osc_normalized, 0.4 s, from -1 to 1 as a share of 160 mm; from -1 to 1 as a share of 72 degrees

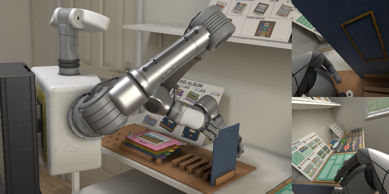R 536 -86 233, 74 20 -64, 30 -95 4, 13, tips 16 36 134, 25 65 135, 6 65 135, -12 66 131. L 711 21 58, -1 0 -100, -82 57 1, 11, tips 17 -31 122, 18 -70 123, 7 -47 80, -11 -43 71. Base. Camera -233 -1168 697, 41 87 -26, 91 -42 3

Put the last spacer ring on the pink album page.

[-0.001, 0.002, 0.001, 0.000, 0.000, 0.000, 0.74, 0.000, 0.000, 0.000, 0.000, 0.000, 0.000, 0.000, 0.000, 0.000, 0.000, 0.000, 0.000, 0.001, 0.001, -0.044, 0.000, 0.000, 0.000, 0.79, 0.000, 0.000, 0.000, 0.000, 0.000, 0.000, 0.000, 0.000, 0.000, 0.000, 0.000, 0.000, 0.000, 0.000, 0.000]
